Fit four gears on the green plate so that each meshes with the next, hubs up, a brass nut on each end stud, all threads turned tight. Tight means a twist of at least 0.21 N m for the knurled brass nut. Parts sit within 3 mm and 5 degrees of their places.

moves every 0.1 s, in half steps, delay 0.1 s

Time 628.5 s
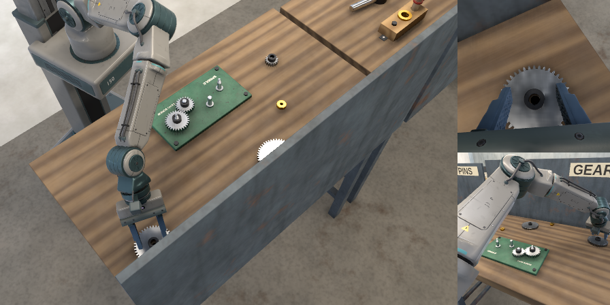C559 R453778347521581445406500465054e453699461

R500512500
hold
hold
R500500500500500500460
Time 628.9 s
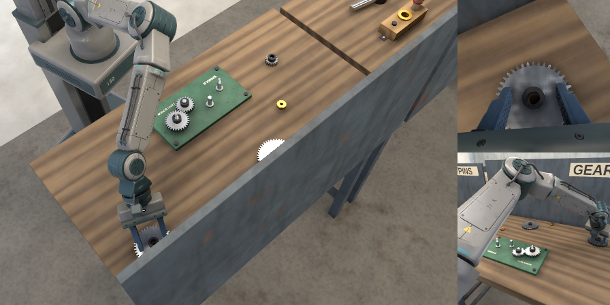C559 R453781347521581445406500465054e453700460

R500500500500500500460
R500500500500500500460
R500500500500500500473
hold
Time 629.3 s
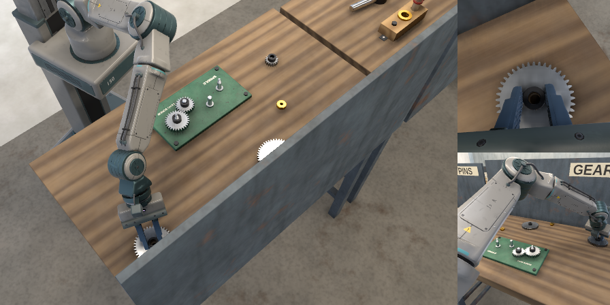C559 R453781347521581445406500465028e453700460

hold
R500490500
R500478500e503496507
R500454500500500500500e502486511
R499432504e499472516
R501416516498498500500e499458526
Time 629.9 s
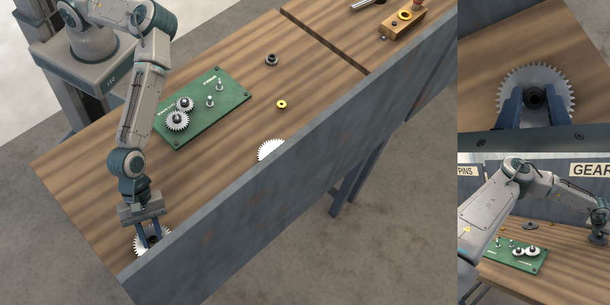C559 R454776347520581445406500465028e454699461

R506424532498496500500e500452537
R518442559498492500500
R524466581500488500500
R530482600500484500500
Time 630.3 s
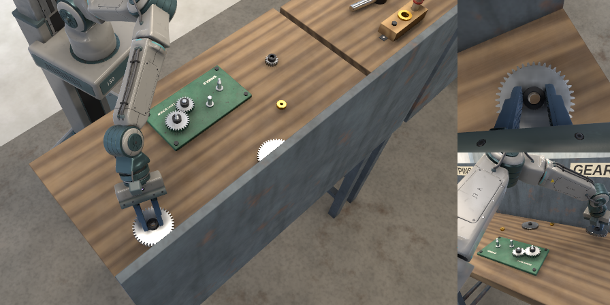C559 R456763355522581446408500461028e454690469

R534492609500484500500e506444579
R535496616500482498500e503446582
R535496616500482500500
R533496615500482500500
